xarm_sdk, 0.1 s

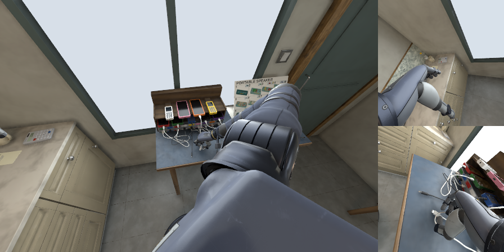R 304 -464 16, 2 10 -100, 95 32 5, 8, tips 17 30 107, 18 63 108, 7 43 74, -10 40 66, -22 39 59. L 608 60 520, 0 0 -100, -100 0 0, 96, tips 15 12 123, 21 -106 124, 4 -106 125, -13 -107 122, -28 -104 102. Base. Head -53 50. Camera 97 -62 756, 39 -51 -76, -79 -61 0
right.set_servo_cartesian([303.9, -464.4, 16.2, 177.3, -5.0, 108.9])
right.set_gripper_position(69)
right.move_thumb(17.4, 30.3, 106.6)
right.move_index(17.7, 63.4, 108.1)
right.move_middle(6.6, 43.0, 74.3)
right.move_ring(-9.9, 40.1, 66.1)
right.move_little(-21.7, 39.4, 59.3)
left.set_servo_cartesian([608.0, 59.6, 519.7, 180.0, 0.0, -90.0])
left.set_gripper_position(850)
left.move_thumb(15.1, 12.0, 123.1)
left.move_index(21.1, -105.6, 124.2)
left.move_middle(4.0, -106.2, 125.3)
left.move_ring(-12.5, -106.9, 121.5)
left.move_little(-28.1, -104.4, 102.2)
base.move(0.0, 0.0, 0.0)
head.move(-52.6, 49.7)

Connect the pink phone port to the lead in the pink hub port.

right.set_servo_cartesian([302.3, -452.1, 10.6, 177.6, -4.9, 108.1])
right.set_gripper_position(67)
right.move_thumb(17.4, 30.1, 106.7)
right.move_index(17.7, 63.1, 107.9)
right.move_middle(6.6, 43.2, 73.7)
right.move_ring(-10.0, 40.2, 65.6)
right.move_little(-21.5, 39.4, 59.4)
left.set_servo_cartesian([607.8, 59.9, 519.8, 180.0, 0.0, -90.0])
base.move(0.1, -0.1, 0.0)
